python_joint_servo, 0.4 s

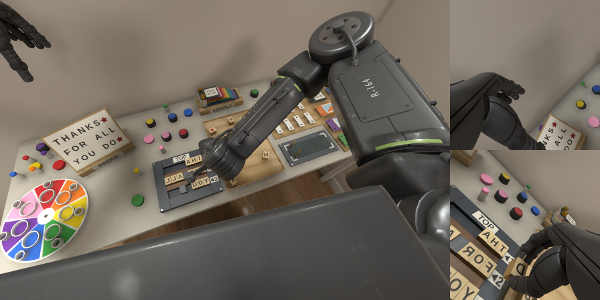R joints 93 19 -123 134 33 -81 119, 361 -14 91, 0 0 -100, 98 18 0, 22, tips 13 21 104, 20 55 106, 6 55 105, -8 34 48, -18 33 44. L joints 148 62 -125 117 91 -72 52, 482 260 393, 0 0 -100, -100 0 0, 81, tips 13 10 103, 18 -89 104, 3 -90 105, -11 -90 102, -24 -88 86. Torso joints 737. Base. Head -13 61. Camera 118 -14 589, 47 -10 -88, -22 -98 0
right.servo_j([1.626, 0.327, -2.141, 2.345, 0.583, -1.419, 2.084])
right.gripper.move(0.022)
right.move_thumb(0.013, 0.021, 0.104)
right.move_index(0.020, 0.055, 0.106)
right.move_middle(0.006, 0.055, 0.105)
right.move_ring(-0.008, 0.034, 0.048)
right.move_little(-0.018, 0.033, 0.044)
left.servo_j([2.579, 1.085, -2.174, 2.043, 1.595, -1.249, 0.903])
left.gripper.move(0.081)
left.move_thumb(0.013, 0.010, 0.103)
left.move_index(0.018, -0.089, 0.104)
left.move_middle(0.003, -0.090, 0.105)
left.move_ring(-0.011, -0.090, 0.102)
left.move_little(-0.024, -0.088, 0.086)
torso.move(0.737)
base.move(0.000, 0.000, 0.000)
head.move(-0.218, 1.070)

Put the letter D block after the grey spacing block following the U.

right.servo_j([1.722, -0.195, -2.161, 2.149, 0.831, -1.428, 2.425])
right.gripper.move(0.007)
right.move_thumb(0.014, 0.033, 0.101)
right.move_index(0.019, 0.048, 0.104)
right.move_middle(0.005, 0.050, 0.103)
right.move_ring(-0.009, 0.035, 0.047)
right.move_little(-0.018, 0.034, 0.043)
left.servo_j([2.580, 1.083, -2.172, 2.041, 1.598, -1.249, 0.903])
